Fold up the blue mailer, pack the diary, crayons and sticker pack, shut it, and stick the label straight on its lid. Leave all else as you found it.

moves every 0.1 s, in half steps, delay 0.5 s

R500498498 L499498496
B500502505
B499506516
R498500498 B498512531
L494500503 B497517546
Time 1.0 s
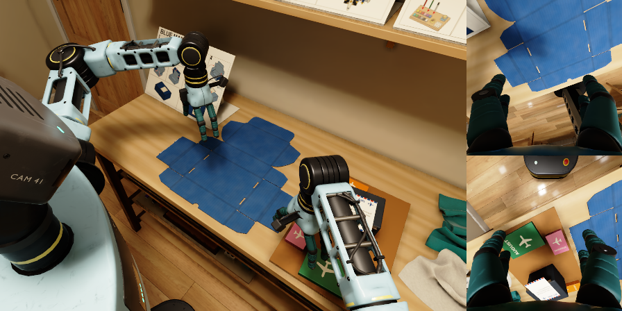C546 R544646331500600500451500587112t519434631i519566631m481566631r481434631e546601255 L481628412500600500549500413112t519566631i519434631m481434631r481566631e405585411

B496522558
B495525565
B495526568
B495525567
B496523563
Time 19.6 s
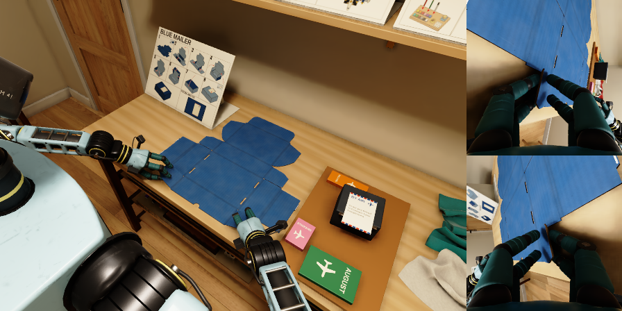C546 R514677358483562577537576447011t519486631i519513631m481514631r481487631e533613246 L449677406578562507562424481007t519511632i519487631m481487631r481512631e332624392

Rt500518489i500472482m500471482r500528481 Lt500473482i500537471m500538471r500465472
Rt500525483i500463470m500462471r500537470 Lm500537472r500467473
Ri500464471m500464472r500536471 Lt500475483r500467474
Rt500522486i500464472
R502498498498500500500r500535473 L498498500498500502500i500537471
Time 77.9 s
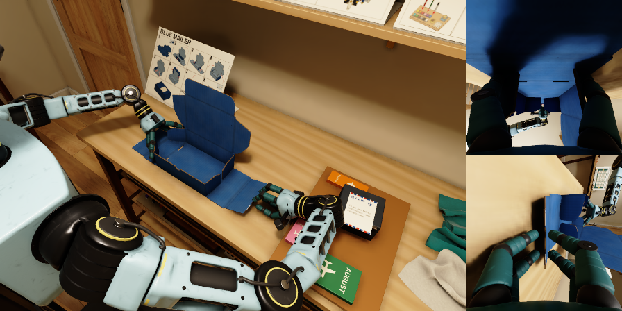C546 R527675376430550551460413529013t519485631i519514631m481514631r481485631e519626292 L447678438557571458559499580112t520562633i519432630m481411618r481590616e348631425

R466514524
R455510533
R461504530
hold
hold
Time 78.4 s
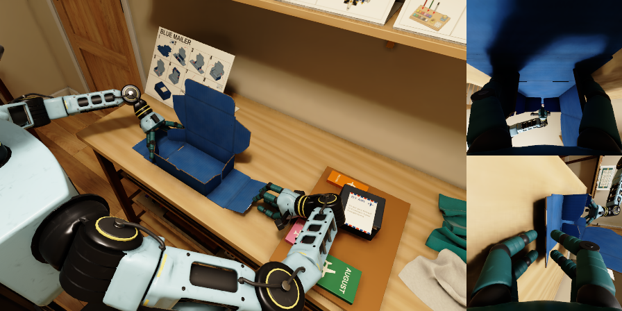C546 R528675376431553550457415531020t519482631i519518631m481518631r481482631e520624291 L447678438557571459559499580112t520562633i519432630m481411618r481590616e348631425

hold
R498500500
hold
Rt500505500i500495500m500495500r500505500
hold
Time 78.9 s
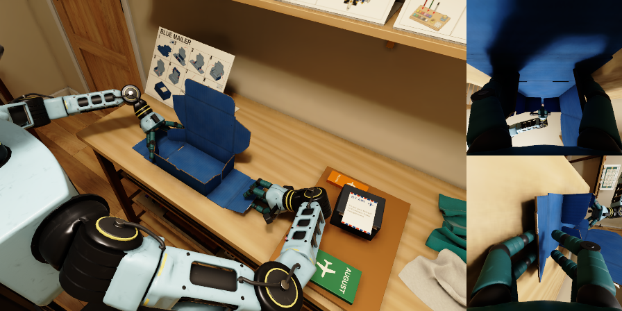C546 R521677381432554549456416532021t519481631i519519631m481519631r481481631e519626291 L447678438557571458559499580112t520562633i519432630m481411618r481590616e348631425

Rt500505500i500495500m500495500r500505500
Rt500506500i500495500m500495500r500505500
Rt500506500i500495500m500495500r500505500
Rt500506500i500495500m500495500r500505500
Rt500501500i500495500m500495500r500505500
Ri500495500m500495500r500505500
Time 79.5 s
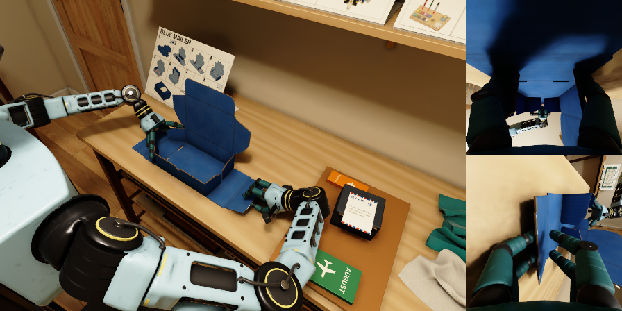C546 R521677381432554549456416532014t519485631i519515631m481515631r481485631e519626291 L447678438557571458559499580112t520562633i519432630m481411618r481590616e348631425

Rt500501500i500499500m500497500r500503500
R500502500t500506498i500495498m500496498r500505498
R500506500t500509496i500491495m500492495r500510494
R500508500t500510495i500487493m500488493r500514492
R498506500500500498500r500512494
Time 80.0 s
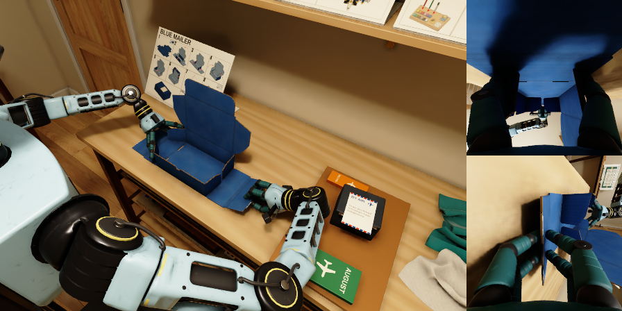C546 R521677381432554549456416532002t519491632i519509632m481509631r481491631e519626291 L447678438557571458559499580112t520562633i519432630m481411618r481590616e348631425

R496494501494500491500
R492476503487502482500
R487454508479500471500t500508497
R480440514473500464500
R469428522470500459500
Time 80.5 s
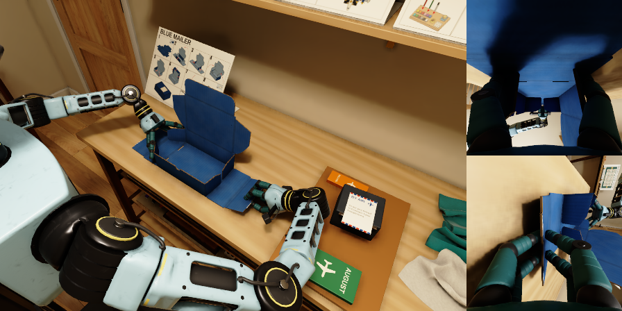C546 R521678381432554549456416532000t519493631i519508631m481507630r481493630e519626292 L447678438557571458559499580112t520562633i519432630m481411618r481590616e348631425

R461424530465500453500
R450426536462500450500
R442432541462500448500
R435440546462500448500
R432448551462500448500
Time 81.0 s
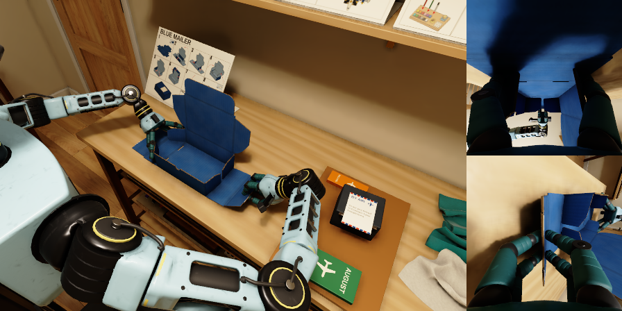C546 R519671383443571541443429542000t519493631i519507631m481507630r481493630e521621290 L447678438557571458560499580112t520562633i519432630m481411618r481590616e348631425

R426460554462500446500
R423470557462500446500
R423482557464500448500 Lm500496496
R423492557464500450500e429466645 Lm500495495
R428502552467500453500e420460630 Lm500495495
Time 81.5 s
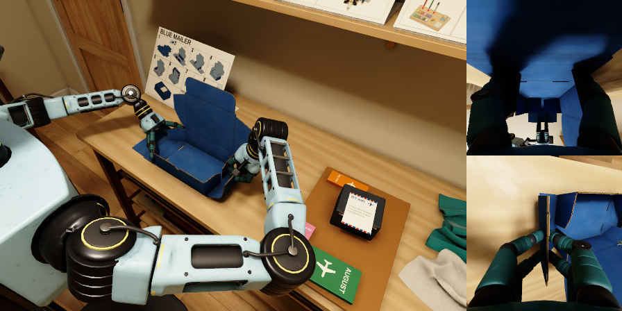C546 R509658390473594519424467556000t519493631i519508631m481508630r481493630e524612301 L447678438557571458560499580112t520562633i519432630m481411618r481590616e348631425

R437508544470500459500e415458615 Lm500497496
R453510533478500467500e426466587
R469508522486500478500e445478557 Lm500500499
Re470490528 Lm500502502
Ri500486493r500509496
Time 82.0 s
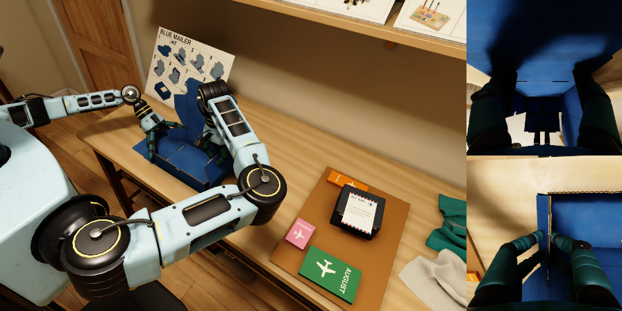C546 R494653401509599492420512559000t519494631i519508631m481508631r481494630e516606330 L447678438557571459559499580112t520562633i519432630m481407615r481590616e348631425

hold
hold
hold
R514496489508498513500t500505498i500490496m500491496r500506498
R534490476519498525500t500501499i500498499m500498499r500501499
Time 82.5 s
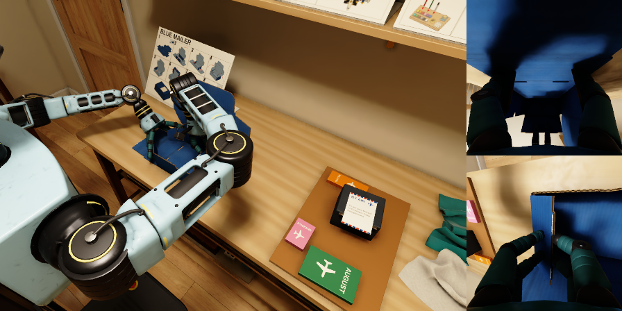C546 R487654406528593479425535556000t519494631i519509631m481509631r481494630e503599348 L447678438557571459559499580112t520562633i519432630m481406613r481590616e348631425

R561486456532500543500t500498500i500501500m500502500r500498500
R581490441541500558500t500496500i500504500m500504500r500496500
R591498433547500567500t500494500i500505499m500505499r500494500
R593506430547500567500t500494500r500494500
R586508436543500557500m500502500r500496501
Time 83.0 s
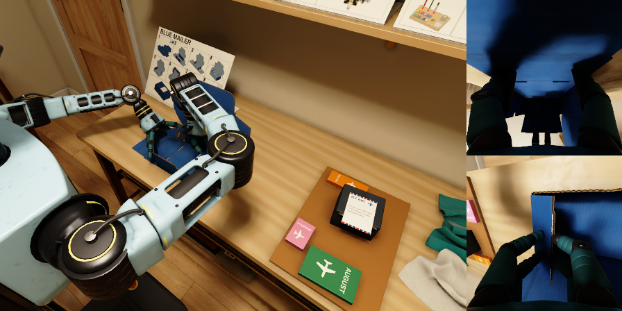C546 R488654405526595481424532556000t519494631i519509632m481509631r481493630e503599347 L447678438557571458559499580112t519562633i519432630m481406614r481590616e348631425

R575500444535500545500i500501500
R562482452524500532500
R553470458519500525500
R548486453522500533500
R549512444531500545500
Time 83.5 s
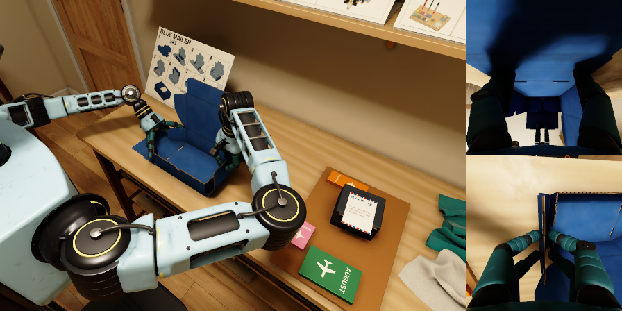C546 R503653394486598510420483558011t519487631i519514631m481514631r481487630e522604317 L447678438557571459559499580112t519562633i519432630m481407614r481590616e348631425

R547536437538500554500
R543548437543500557500
R529564448543502557500
R509578462543502559500
R493588473543502559500
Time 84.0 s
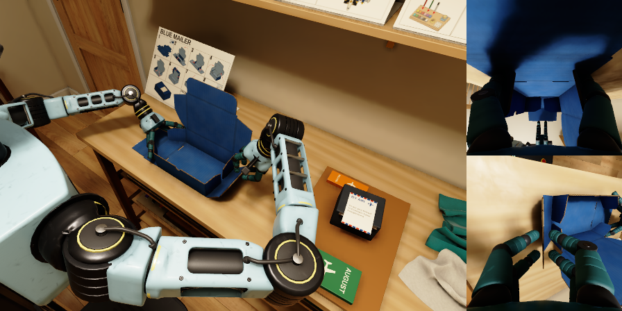C546 R515651384462588528429453552013t519485631i519515631m481514631r481486631e525606295 L447678438557571458559499580112t519562633i519432630m481407614r481590616e348631425

R484590480543502555500
R486566488531502539500
R491536494
hold
hold
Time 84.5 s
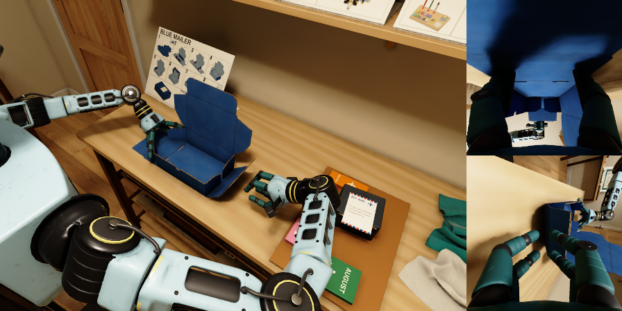C546 R520662374431553549457415531013t519485631i519514631m481514631r481486631e522613282 L447678438557571459559499580112t519562633i519432630m481407614r481590616e348631425

hold
hold
R447484530501504504500t500489500i500512500m500512500r500488500
R399468559503510508500e500492478
R392464564e501490484
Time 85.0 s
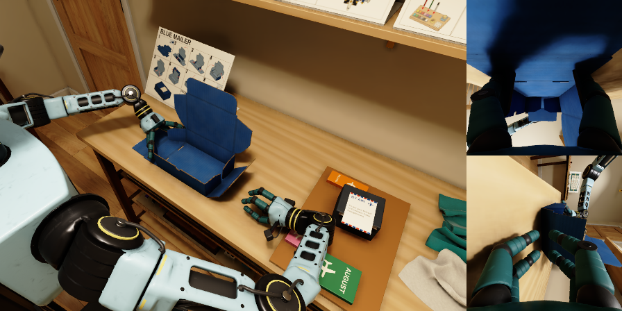C546 R518672372423528557477404516013t519485631i519514631m481514631r481486631e519624285 L447678438557571459559499580112t519562633i519432630m481407614r481590616e348631425

R419466549
R448474536
R461480530
R462486527
R464490527
R463494529
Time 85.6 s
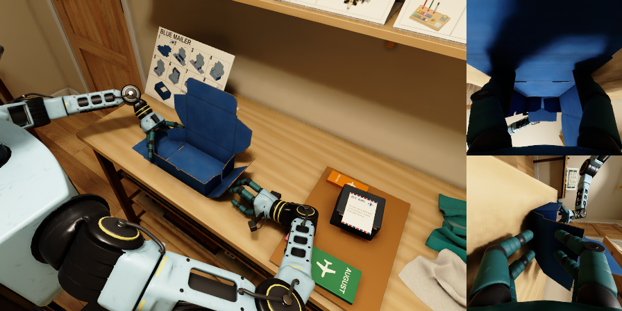C546 R506668379424525560480403516033t519475631i519524631m481525631r481475631e519623283 L447678438557571459559499580112t519562633i519432630m481407614r481590616e348631425

R465496529498500498500
R466496526490500488500i500501500
R468494524479500475500
R471494519465500455500i500501500
R475496517452500440500
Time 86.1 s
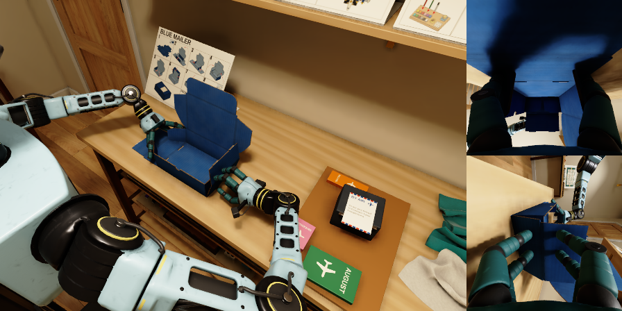C546 R497664386424525561481403516035t519474631i519526631m481526631r481474631e519623284 L447678438557571459559499580112t519562633i519432630m481407614r481590616e348631425

R475500519444500429500t500500501
R477506520442502425500
R483510517447502430500
R488512514457504441500
R490514512462502448500r500501500
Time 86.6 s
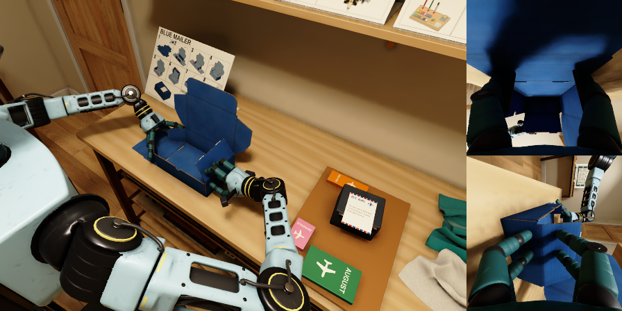C546 R490664391428540557469408525036t519474630i519526631m481526631r481474631e521620287 L447678438557571459560499580112t519562633i519432630m481407614r481590616e348631425

R490516512463502452500m500499500
R490524510458500447500i500500501
R488532510452500440500
R490538510454502439500
R491538508460502446500t500503499m500500501
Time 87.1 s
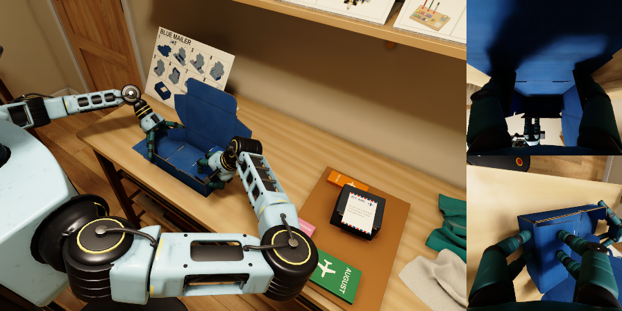C546 R487665393458585532434447553038t519473631i519527631m481527631r481473631e525609301 L447678438557571458560499580112t519562633i519432630m481407614r481590616e348631425

R494536503470502461500r500502500
R496532501479500473500
R498522500t500504499i500499499
Rt500505499
Rr500503499
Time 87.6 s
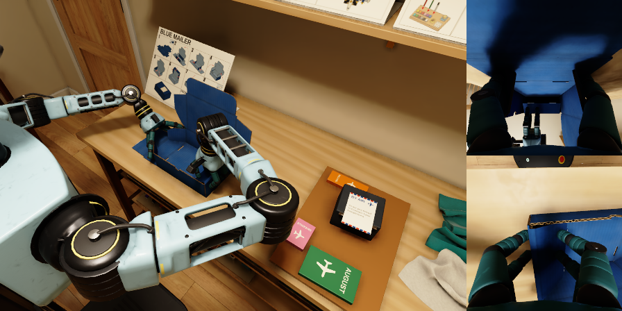C546 R486671395494600504422493563039t519472632i519527632m481526631r481473631e520604324 L447678438557571458560499580112t519562633i519432630m481407614r481590616e348631425

R500506498m500499500
Rt500506499
hold
Rt500504500m500498500r500502500
Rt500501500i500495500m500499500r500501500
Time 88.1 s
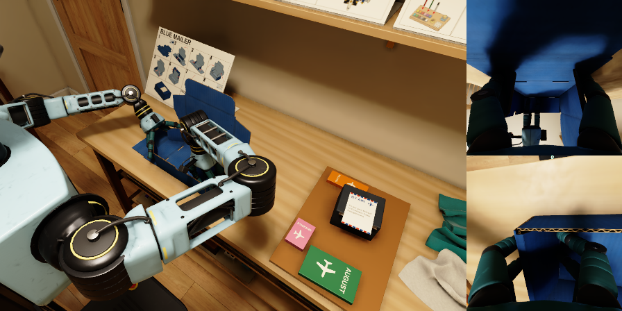C546 R486676395513599490423517562038t519472631i519526631m481527631r481473631e513604335 L447678438557571458560499580112t519562633i519432630m481407614r481590616e348631425

Rt500499500r500499500
R501504496
R503502495t500505499i500496499m500493498r500507499
R505502493t500512497i500488496m500485495r500517496
R507500493t500517495i500480492m500477491r500523492
